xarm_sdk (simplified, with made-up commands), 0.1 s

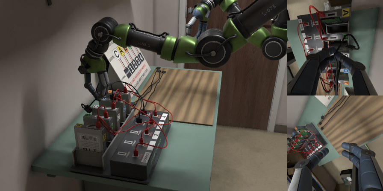R 471 -222 322, 27 27 -92, -52 -77 -38, 32, tips 0 -25 145, 12 24 146, -12 24 147. L 736 246 223, -13 8 -99, 98 -16 -15, 0, tips 0 8 146, 12 -6 148, -12 -4 147. Base. Camera 315 1165 690, 24 -87 -43, -96 -26 -2
right.set_servo_cartesian([470.7, -221.6, 321.8, -157.8, -3.7, -35.7])
right.set_gripper_position(216)
right.move_thumb(0.0, -25.1, 145.4)
right.move_index(11.5, 24.3, 146.3)
right.move_middle(-11.5, 23.9, 146.7)
left.set_servo_cartesian([735.7, 246.3, 222.7, -171.5, -3.4, 79.9])
left.set_gripper_position(0)
left.move_thumb(0.0, 7.5, 146.5)
left.move_index(11.5, -6.3, 147.7)
left.move_middle(-11.5, -4.0, 147.0)
base.move(0.0, 0.0, 0.0)

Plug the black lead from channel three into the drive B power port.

right.set_servo_cartesian([470.6, -221.5, 321.9, -157.8, -3.6, -35.7])
right.move_thumb(0.0, -25.2, 145.4)
right.move_index(11.5, 23.6, 146.4)
right.move_middle(-11.5, 24.4, 146.4)
left.set_servo_cartesian([735.2, 245.4, 244.8, -171.2, -3.4, 79.9])
left.set_gripper_position(3)
left.move_thumb(0.0, -4.0, 141.2)
left.move_index(11.5, 3.8, 143.3)
left.move_middle(-11.5, 3.4, 143.8)
base.move(0.0, 0.1, 0.0)
